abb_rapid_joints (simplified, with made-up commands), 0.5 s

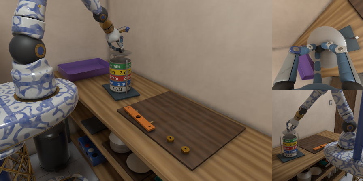R joints -28 20 -17 117 35 6 147, 601 118 288, 62 11 -78, -76 -18 -63, 17, tips 0 -13 145, 17 10 146, -14 8 146. Torso joints 575. Base. Camera -156 -725 553, 66 61 -43, 69 -72 3
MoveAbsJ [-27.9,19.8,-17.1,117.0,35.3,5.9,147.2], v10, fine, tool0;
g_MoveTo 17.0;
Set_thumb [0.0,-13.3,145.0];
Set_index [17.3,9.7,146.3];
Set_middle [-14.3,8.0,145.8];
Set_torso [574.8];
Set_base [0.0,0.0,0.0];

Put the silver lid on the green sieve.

MoveAbsJ [-15.8,23.2,-2.6,119.5,37.3,-2.1,143.4], v150, fine, tool0;
g_MoveTo 1.9;
Set_thumb [0.0,-6.3,142.0];
Set_index [-2.5,1.4,135.4];
Set_middle [1.9,3.7,137.7];
Set_base [0.0,-0.2,0.0];
